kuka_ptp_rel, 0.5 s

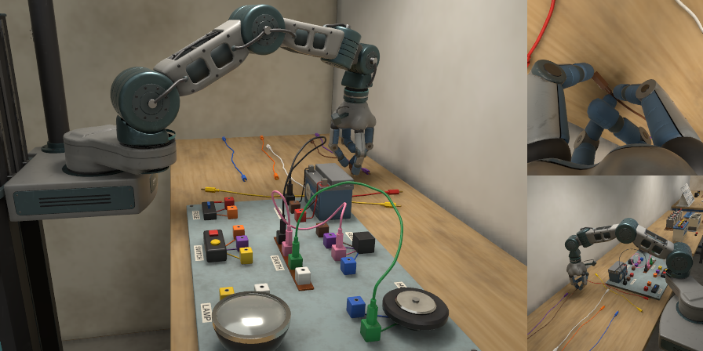R joints 46 -62 54 56 -14 67 -60, 663 67 903, 0 10 -100, 1 100 10, 9, tips 0 -51 158, 10 0 157, 0 -23 109, -10 0 157. Torso joints 593. Base. Camera 250 -1026 1247, 16 93 -32, 99 -17 1

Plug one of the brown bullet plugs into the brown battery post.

PTP_REL {A1 -0.78, A2 1.04, A3 -1.44, A4 -0.17, A5 -1.13, A6 1.59, A7 0.94}
GRIP(8.7)
